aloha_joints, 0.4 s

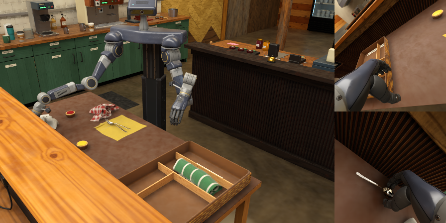R joints 19 57 26 27 -16 -43 -10, 683 -468 16, 2 -1 -100, 92 -40 2, 38, tips 15 20 125, 24 72 125, 6 73 126, -10 40 66, -21 39 60. L joints 58 31 -24 105 38 -101 -26, 447 383 174, 0 0 -100, -98 18 0, 75, tips 16 -2 124, 21 -92 125, 4 -92 125, -12 -93 121, -28 -94 108. Torso joints 649. Base. Camera 1871 869 964, -84 -32 -44, -36 93 0
[1.016, 0.546, -0.422, 1.837, 0.661, -1.758, -0.451, 0.79, 0.016, -0.002, 0.124, 0.021, -0.092, 0.125, 0.004, -0.092, 0.125, -0.012, -0.093, 0.121, -0.028, -0.094, 0.108, 0.324, 0.989, 0.461, 0.468, -0.274, -0.754, -0.172, 0.39, 0.015, 0.020, 0.125, 0.024, 0.072, 0.125, 0.006, 0.073, 0.126, -0.010, 0.040, 0.066, -0.021, 0.039, 0.060, 0.649, 0.000, 0.000, 0.000]

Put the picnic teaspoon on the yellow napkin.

[1.016, 0.547, -0.422, 1.836, 0.661, -1.758, -0.450, 0.79, 0.015, -0.002, 0.125, 0.022, -0.093, 0.125, 0.004, -0.093, 0.125, -0.012, -0.093, 0.121, -0.028, -0.094, 0.108, 0.324, 0.990, 0.461, 0.465, -0.274, -0.751, -0.171, 0.23, 0.015, 0.027, 0.125, 0.024, 0.064, 0.125, 0.006, 0.066, 0.126, -0.011, 0.040, 0.066, -0.021, 0.039, 0.059, 0.648, 0.000, 0.000, 0.000]
